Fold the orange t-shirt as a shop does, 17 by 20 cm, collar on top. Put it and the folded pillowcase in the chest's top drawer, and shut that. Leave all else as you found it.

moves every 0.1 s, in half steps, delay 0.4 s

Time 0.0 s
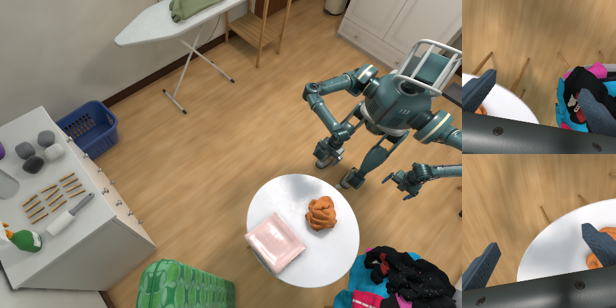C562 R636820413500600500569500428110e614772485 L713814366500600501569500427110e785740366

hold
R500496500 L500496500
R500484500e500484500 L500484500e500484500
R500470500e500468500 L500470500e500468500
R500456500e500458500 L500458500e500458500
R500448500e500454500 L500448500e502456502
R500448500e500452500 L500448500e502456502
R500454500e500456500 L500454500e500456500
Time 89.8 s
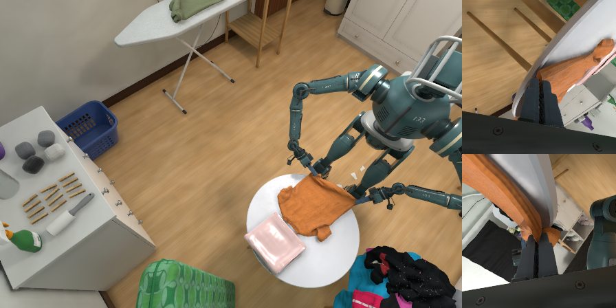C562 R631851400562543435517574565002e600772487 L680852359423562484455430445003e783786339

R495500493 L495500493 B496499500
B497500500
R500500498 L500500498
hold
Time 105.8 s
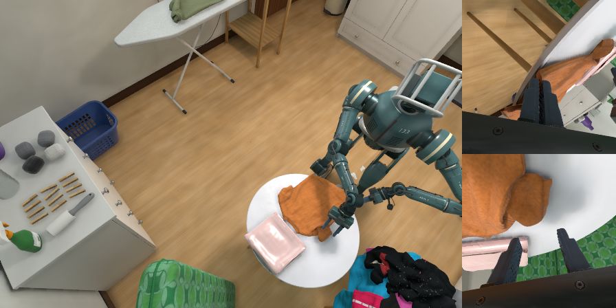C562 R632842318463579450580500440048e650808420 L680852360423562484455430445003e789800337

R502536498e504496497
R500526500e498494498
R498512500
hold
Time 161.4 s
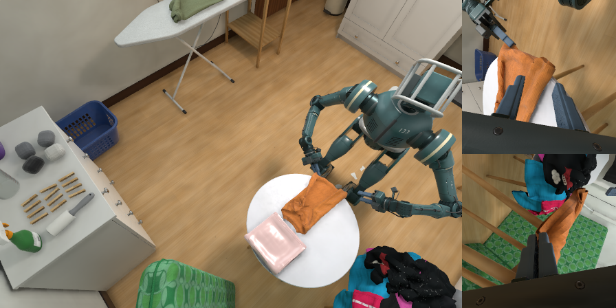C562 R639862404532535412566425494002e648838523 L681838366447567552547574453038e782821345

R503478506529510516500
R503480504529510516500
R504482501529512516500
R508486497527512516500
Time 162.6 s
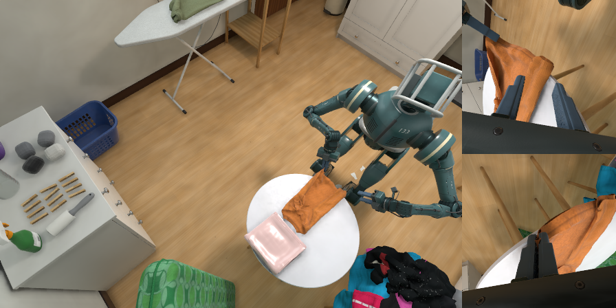C562 R644849406495585447579471446002e635841499 L681838366447567552548574453038e782821345

R512502488527508514500e400394419
R509502490527510514500e413380415
R511502490529510514500e443386410
R513504490529510514500e469398410
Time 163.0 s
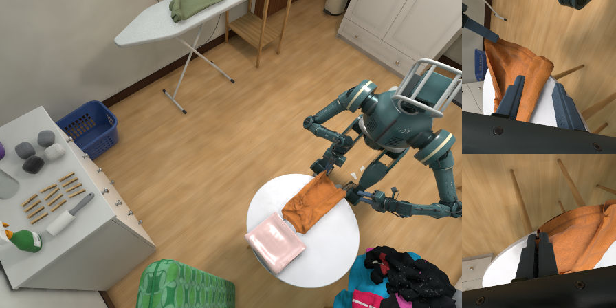C562 R646847404481592466578493437002e632840480 L681838366447567552548574453038e782821345

R510506488529510514500e490412414
R512510488529510514500e509430419
R512512488527508516500e524444423
R510512488522506513500e527460439
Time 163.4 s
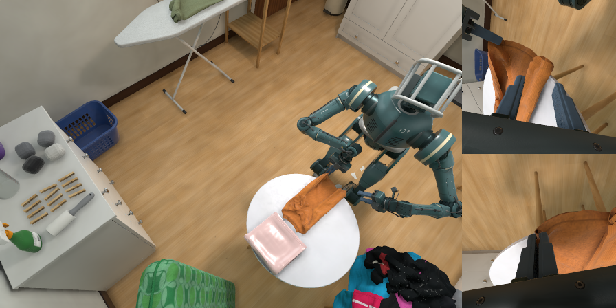C562 R648848402468594486573515433002e615817462 L681838366447567552548574453038e782820345

R509510490518506509500e523472456
Re514484475
hold
R500500500500500500500
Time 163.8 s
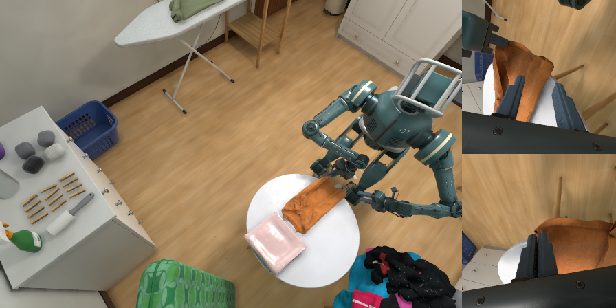C562 R651850400457590508565537434002e616801444 L681838366447567552548574453038e782821345

hold
hold
hold
hold
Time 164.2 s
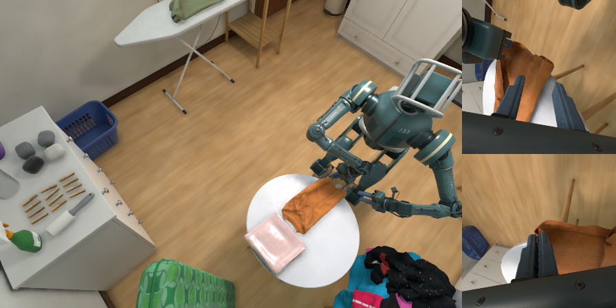C562 R652851398454587516561545435002e619797438 L681838366447567552547574453038e782821345

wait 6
R500508498499498504500
R499516496497496507500e503492493
R501518494495496505500e503486491
R499516494495496505500e503486491
R499512496e503492493
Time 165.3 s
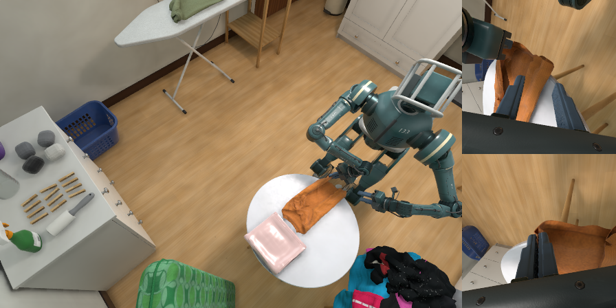C562 R652851398453587516561545435002e619797438 L681838366447567552547574453038e782821345

R500504498498498502500
hold
hold
hold
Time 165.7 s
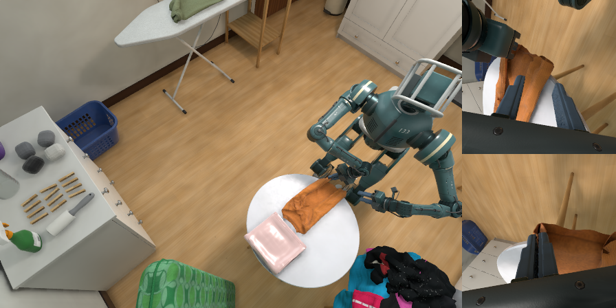C562 R652855397449585512561546435002e620796436 L681838366447567552548574453038e782821345

R500500500500500500520
hold
hold
hold
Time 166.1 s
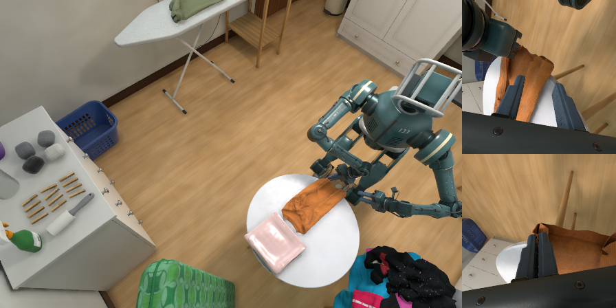C562 R651855397449585511561545435002e620795436 L681838366447567552547574453038e782821345

hold
hold
hold
hold
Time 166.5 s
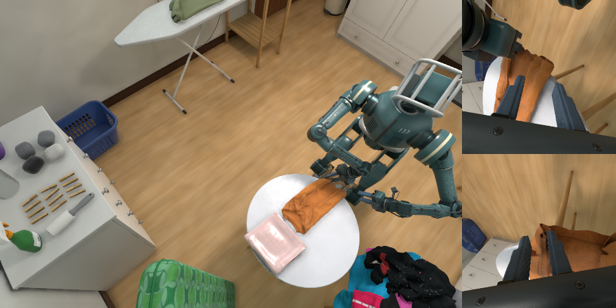C562 R651855397449585511561545435022e620795436 L681838366447567552547574453038e782821345

R504490499500500500503
R510478496500500500511e502478489
R513466496e507460481
R515458495498500498511e503448483
R510454500490500489500e485440505
R503456506483500483507e470442525
R499464508483500484500e469458531
R499476506488500488500e478472526
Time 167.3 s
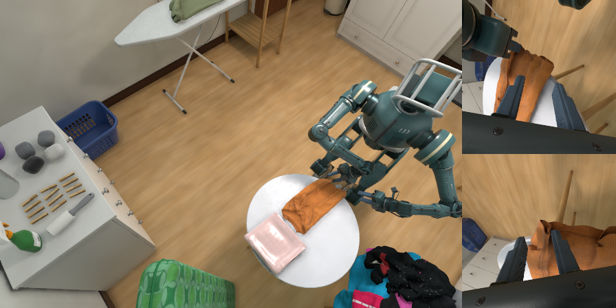C562 R653851397449585511561545435033e621791434 L681838366447567552547574453038e782821345

R501488504e488484514
Re495492505
R500500500
hold
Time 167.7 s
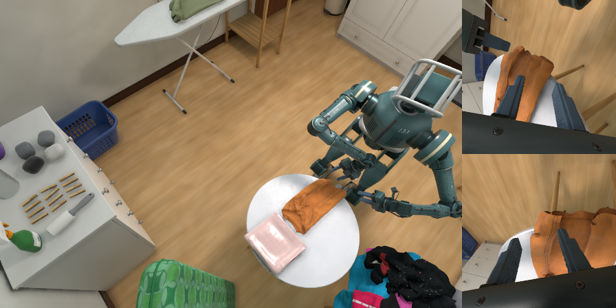C562 R654842397456590503565533432049e616780437 L681838366447567552548574453038e782821345

hold
hold
hold
R500500500
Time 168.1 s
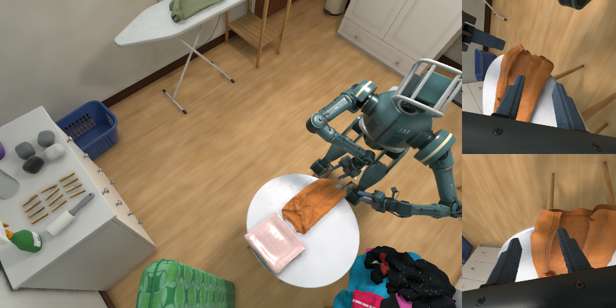C562 R654841398459591500566530431049e615777439 L681838366447567552548574453038e782821345

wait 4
R502500500500500498500
R510504500499498492500
R520508501500496486500e497522507
R528510499503492481500e495532509
R536510500504490475500e496538511
R546510499501488469500e493548517
R552510498500486464500e492558524
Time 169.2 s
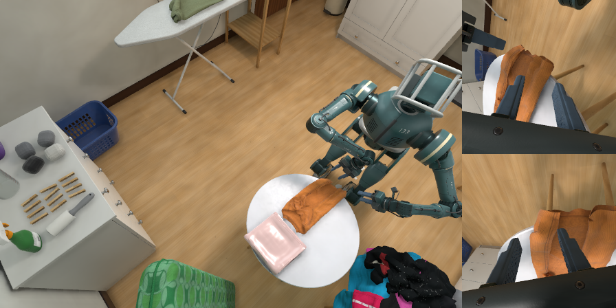C562 R655841398461592500567528431049e615778439 L681838366447567552547574453038e782821345

R554506497499486458500e495566529
R554502497497486454500e498572535
R552498496492486453500e499576543
R547492492490486449500e504580548
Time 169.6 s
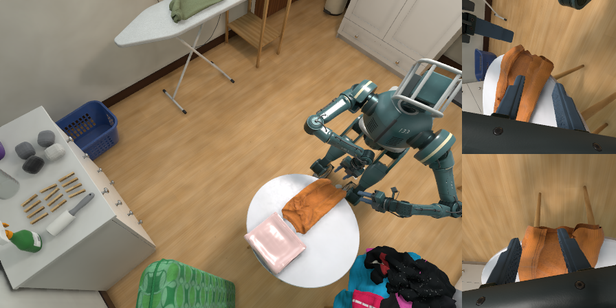C562 R663843398478598499575516436049e614786442 L681838366447567552548574453038e782821345

R539488492486488450500e509582555
R527486492482490450500e512582563
R515486492476494453500e518580570
R500486490475498456500e522576575
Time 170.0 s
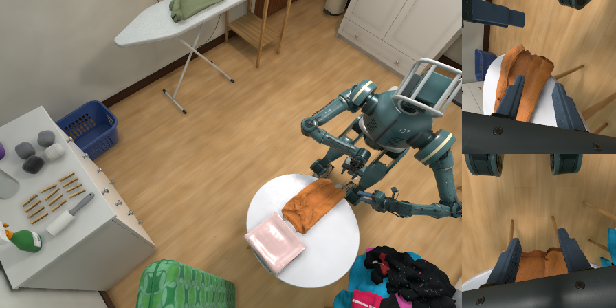C562 R675843397511599496583489445049e613801449 L681838366447567552547574453038e782821345

R487488492473502460500e529570580
R473494494470506466500e532564584
R460498501469510471500e535556588
R450504506470514477500e537546589
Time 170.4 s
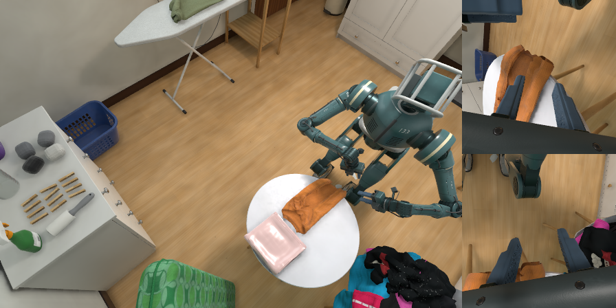C562 R681840395547587486575452455049e615818462 L681838366447567552547574453038e782821345

R443508511473516484500e538536587
R438514518474518490500e540528585
R435518523477518496500e538520583
R436520529480518499500e535512577
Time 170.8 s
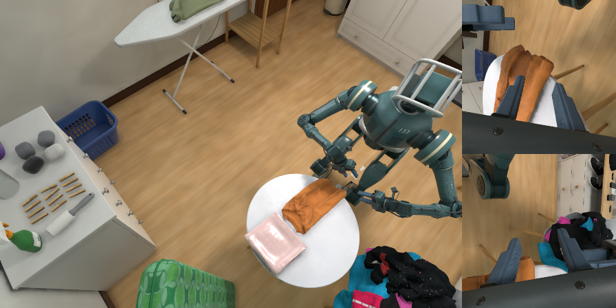C562 R675838394567567467557426466049e622831480 L681838366447567552547574453038e782821345

R438522530482518503500e534506571
R442522532485516507500e531502566
R449520533487514508500e527498556
R455518532491512508500e524496549
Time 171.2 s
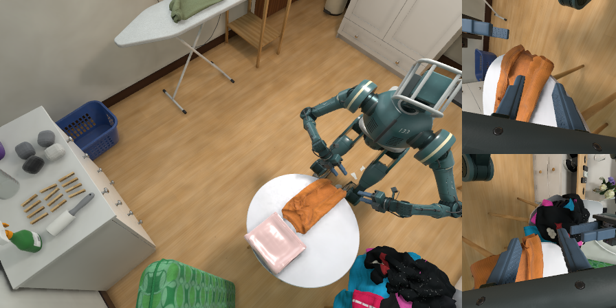C562 R662841397566552446546415475049e630838498 L681838366447567552547574453038e782821345

R462516528493510507500
R469512523495508507500
R477508518497508507500
R484506513497506505500
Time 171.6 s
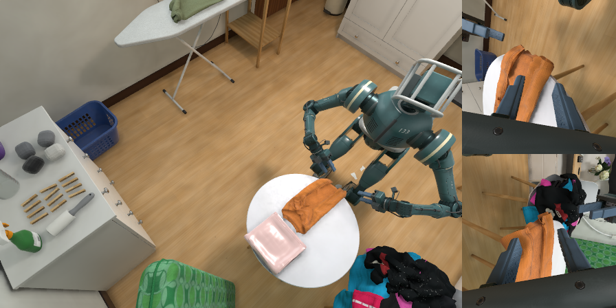C562 R650845404557547433547414479049e637838512 L681838366447567552547574453038e782821345

R491504508
hold
hold
hold
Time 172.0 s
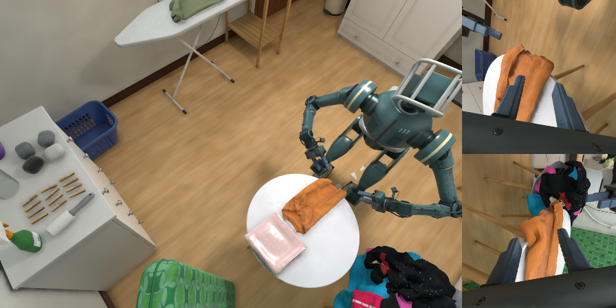C562 R643848409550547427549416480049e640837519 L681838366447567552547574453038e782821345

R504504497496500501503 L498510502503500506503
R507512495492498499507 L497520505506502511509
R509520490488498498500 L493532509511502518500
R510524488484498499505 L492538513514502526507
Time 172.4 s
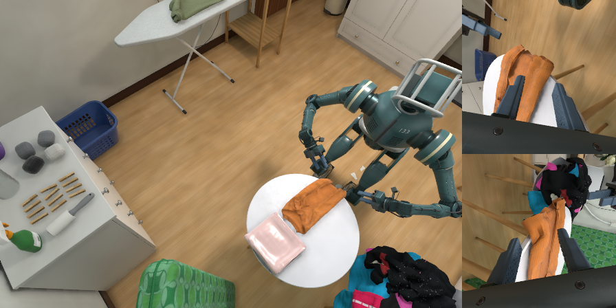C562 R642848410549547426550416480049e641836521 L681838366447567552547574453038e782821345

R515526490479500497500 L494544513515502528500
R515526490479500497503 L494542513515502528503
R514524484482500499500 L488540516512502524500
R515520477486498498500 L481534519509502521500
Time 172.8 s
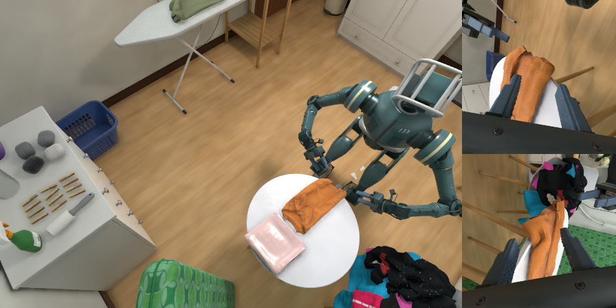C562 R643851409550541423550414486060e643838520 L680843368441558557539581457052e784823348

R518516471489498498500 L474528525506502513500
R521514464492500499500 L468524529506500509500
R520514462494500499500 L466520530503500508500
R521512464494500499500 L466520530503500508500
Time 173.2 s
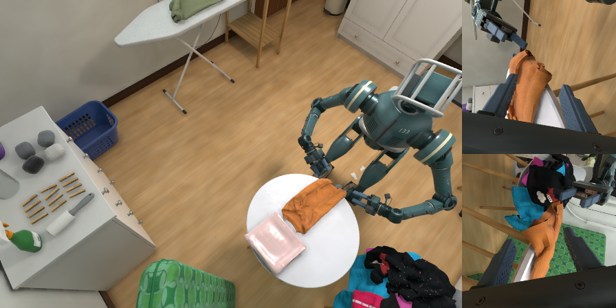C562 R646856406550529419549413499064e651842519 L678851371432540562522591465057e787831358

R516510471494500499500 L471516523503500506500
R513508480 L481510517503500504500
R506504489498500500500 L489504508
L496502503
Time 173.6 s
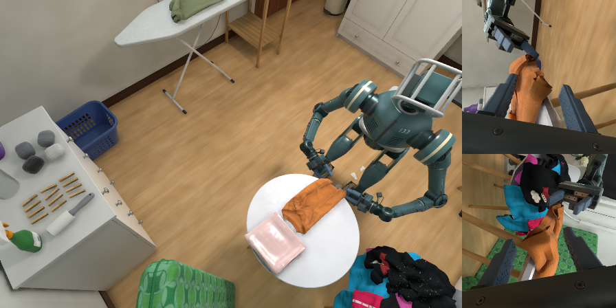C562 R650859399551524417548412504064e655846513 L672856376430533564515594469057e782838363

hold
hold
R500494498505502493488 L500498500500500500490
R500490498510504484475 L500498500500500500478
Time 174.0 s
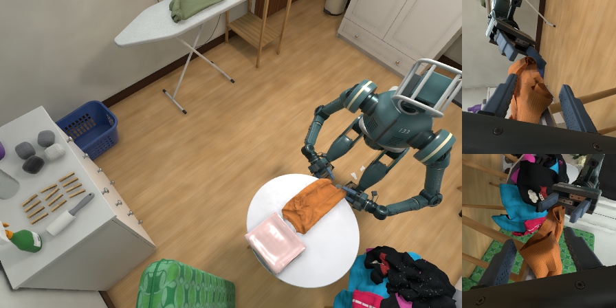C562 R652861395551521417548412507064e656848509 L667858379429529565512595470057e778841366

R500486498513504480500 L498496500
R500488500513502480471 L498496500500500500475
R502488498511502482500 L498496500
R502490498510502484500 L498496502
R500492498505502491500
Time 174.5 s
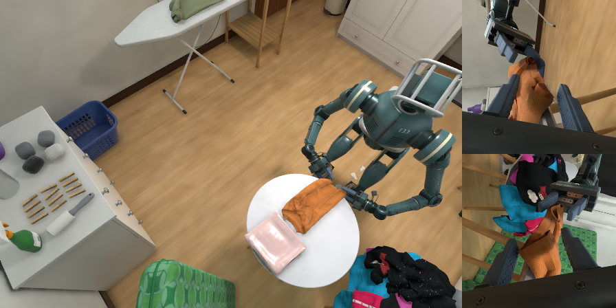C562 R652860394551521417543410503054e656848509 L667858379429529564512595470047e778841366

R500498500
R500500500
R500500500500500500490 L500500498500500500490
R500500500500500500490 L500500498500500500490
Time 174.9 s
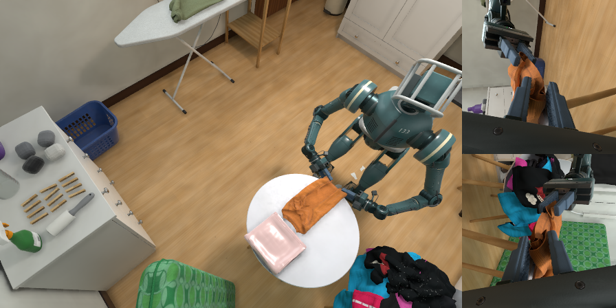C562 R653857394553521418530405495025e654847508 L667857380429529564512595470022e778841366

R500500500500500500490 L500500500500500500490
R500500500500500500493 L500500500500500500494
R500500500500500500494 L500500500500500500494
hold
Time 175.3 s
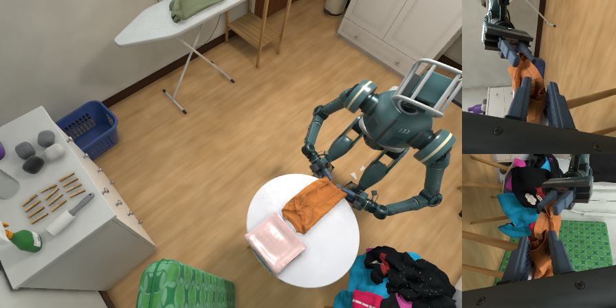C562 R653857394553521418529404494021e654847508 L667857380429529564512595470021e778841366

hold
hold
L500502500500500500490
R500500500500500500490
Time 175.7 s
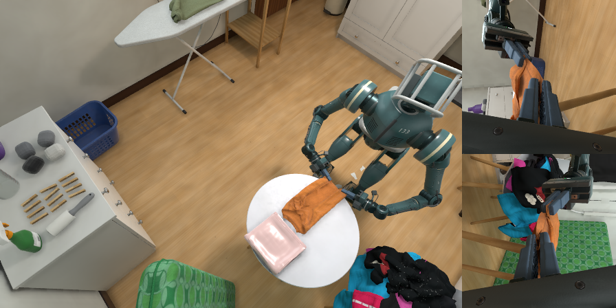C562 R653857394553521418529404494005e654847508 L667857380429529565512595470005e778841365

hold
hold
hold
hold
R498490498505502495500 L500490498503498493500
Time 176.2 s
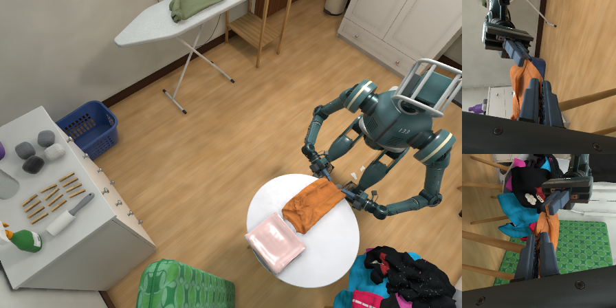C562 R653857394553521418529404494004e654847508 L667857380429529565512595471004e778841366

R495480497512506488500 L497480496508494489500
R493468497517510481500 L495468493515490481500
R491460495520512476500 L492458491518486477500
R489454496524512474500e481494495 L492454491520484474500
R489454494524512474500e478494491 L492454489522484474500
R482456491524514474500 L486456486522484474500
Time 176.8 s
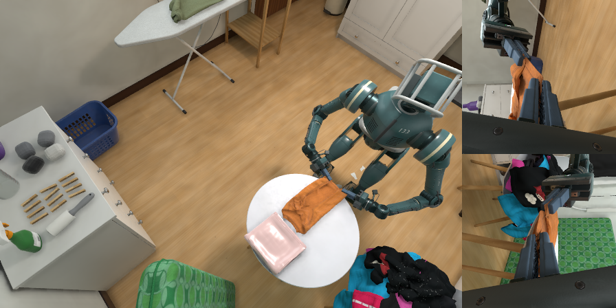C562 R652854393552523418523403488004e653847508 L667854379429530564518595475004e778840364

R477460485524516474500 L481458481522484476500
R473460484522516474500 L478460479522482476500
R473462484522516472500 L476462478522482474500
R471462482522516472500 L474462476522482474500
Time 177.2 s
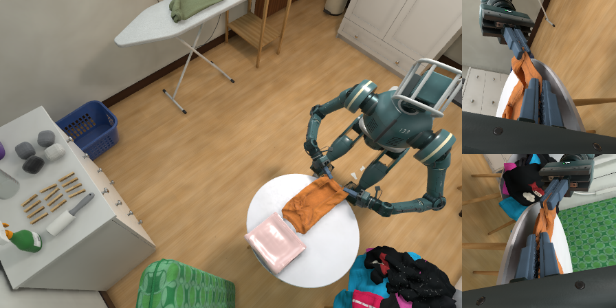C562 R650845392549527417504405470004e649846507 L665845377429535561538592492004e777837359

R470464479522516472500 L473464474522482476500
R466468477522516474500 L471468472522482476500
R464472476522518474500 L467472469522482476500
R459472474522518474500 L464474467522482476500
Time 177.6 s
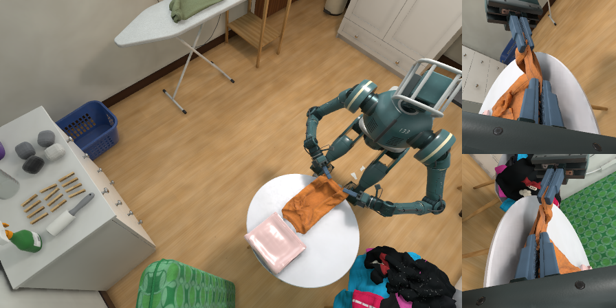C562 R645837389546531417484411457004e642844503 L661837374428538558552585509004e772834353

R459474474522518472500 L464474467522480474500
R459478472522518472500 L462478466520480474500
R457482471522520474500 L460484464520480476500
R454486469522520474500 L460488464523480478500
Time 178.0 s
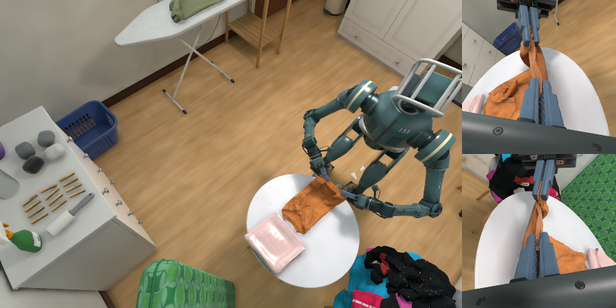C562 R638830384544536418463424447004e636842495 L654830368428541556563572529004e764831348

R454488469520520474500 L460488464522478476500
R454488469520520474500 L458490464520478476500
R454490469520520474500 L457492462520478476500
R454496469520522474500 L457498462521478478500
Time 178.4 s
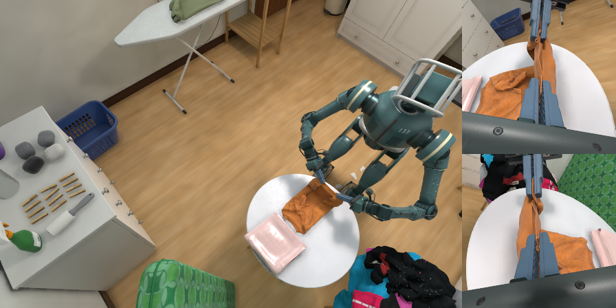C562 R630825378541541418443442442004e630838486 L646826362428545553569554548004e754827344

R454502469520522474500 L457504462521478478500
R454506469518522475500 L458506464521478478500
R454506469518522475500 L460506464521478478500
R454508469520524474500 L460510464521478478500
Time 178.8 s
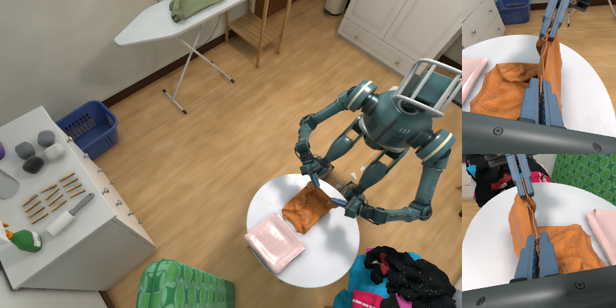C562 R620823370538546420424465445004e625834477 L635823354428549549567531567004e744823342

R457512471520524474500 L462514466523476478500
R459516472518524475500 L464518467521476478500
R459520474516524475500 L465520469521476478500
R459520474516524475500 L465522469521476478500
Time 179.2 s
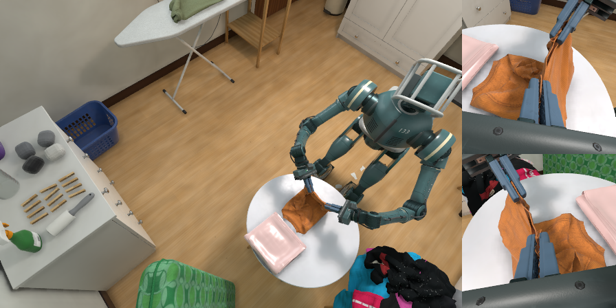C562 R612823364535549420413485452004e623829469 L627823347429552547560512579004e735820342

R461522474518524475500 L465522469521476480500
R466524477518524477500 L469526473521476480500
R470528480517524477500 L474530476519476481500
R471530482517526477500 L476532478519474481500
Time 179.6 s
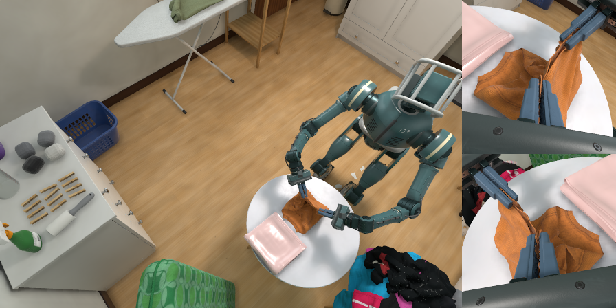C562 R603827357532554422406510469004e621825461 L618827340430556543545488589004e726815343

R473532482516526475500 L478532479521474480500
R475532484516526475500 L478534479521474480500
R477536485517526477500 L481536481519474481500
R482536489517526477500 L486536486519474483500
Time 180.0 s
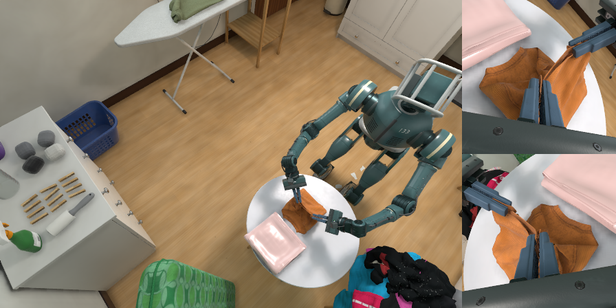C562 R597831352529558424405530487004e621820455 L611832335430559540526469591004e717811345

R487538494515526477500 L490538489519474483500
R489536496515528477500 L492540491519474483500
R489534496515526477500 L493536493519474483500
R487524494511522482500e521498470 L497530494516478485500
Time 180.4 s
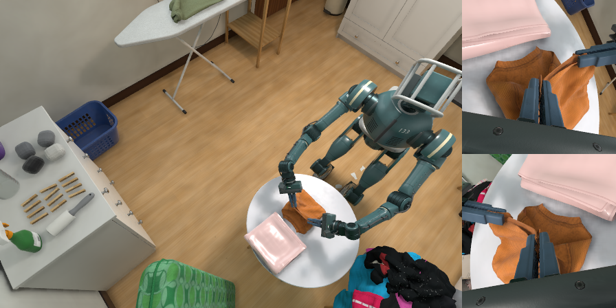C562 R592837349526562426411545506004e621817450 L607837331432563537507455589004e710807348

R491520497508516489500e535506464 L497522496513484490500
R500516502507510493500e526508475
R500508502504504497500e509504492 L500504498502498498500
R498500500
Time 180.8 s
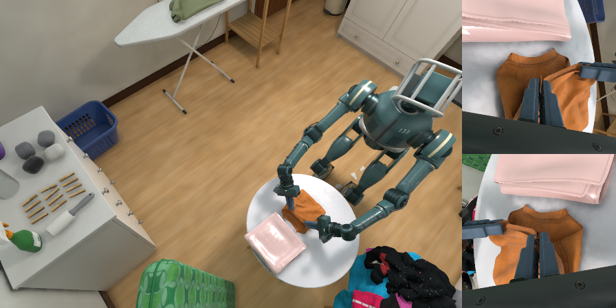C562 R590845347523566428424558529004e623816446 L605845330433566534482441579004e706805351

hold
hold
hold
R496504501 L501504496498498500500
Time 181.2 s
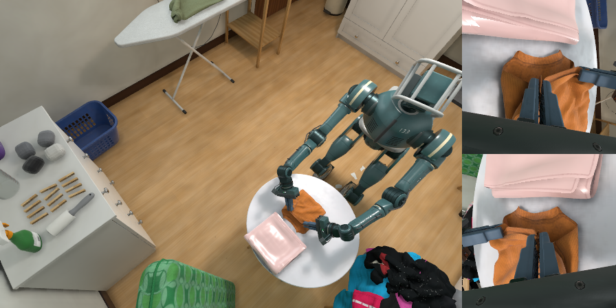C562 R590848347523567429429561535004e628817441 L604848329434567533477439576004e704804352

R494508501500500502500 L499508494
R494508499500498502500 L499512494498498500500
R494508499498498502500 L499510494498496500500
L501508494
hold
R496500501
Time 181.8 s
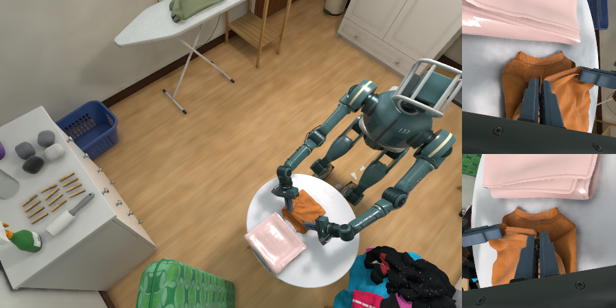C562 R589848347522567429428561535004e627816441 L604849329433567532476439576004e704804352

hold
hold
hold
hold
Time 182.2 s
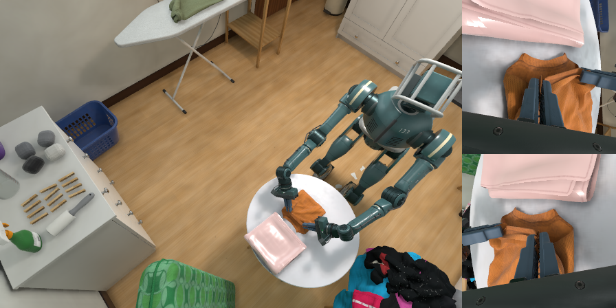C562 R589850347523567429428560533004e627815441 L604850328432567531475440576004e703805353

R502496500502500502510 L500498502500500500510
R508492499502500502520 L499494508500500500520
R512490496500500500500 L498492511
R511492494500500500513 L498492511498502500508
L497494509
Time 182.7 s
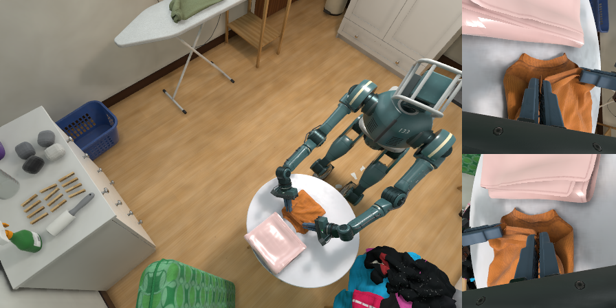C562 R588850346523567429427560534004e627815441 L604850328432567531475439576006e703805353

R504496497 L499496504500500500500
R502498500 L498498502
hold
hold
